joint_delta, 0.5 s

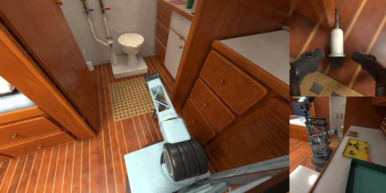R joints 6 90 -15 65 1 49 -125, 660 -252 55, -42 -19 -89, -42 91 0, 48, tips 0 -37 176, 30 124 157, 0 35 178, -30 125 157. Torso joints 87. Base. Camera 13 179 1234, 60 -20 -77, -32 -95 0

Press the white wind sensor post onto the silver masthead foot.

R501524491491513484493498t500501500i500500500m500499501r500500500 T499 B500500500
